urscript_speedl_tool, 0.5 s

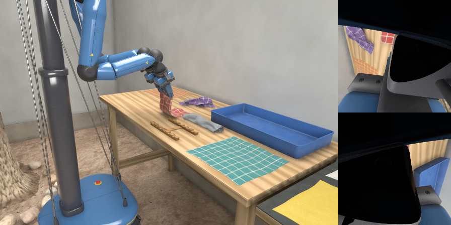R 10 338 1283, 34 90 26, 77 -42 48, 2. L -40 333 1367, 39 90 21, -76 44 -49, 4. Base. Camera 478, 0 32 95, 100 -1 0

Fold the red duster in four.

speedl(in_tool([0.002, 0.011, 0.017, 0.03, -0.01, -0.01]), a=5) # right
rq_move(255) # right
speedl(in_tool([-0.004, -0.008, 0.017, -0.02, 0.00, 0.00]), a=5) # left
rq_move(255) # left
set_base([0.000, 0.000, 0.000])
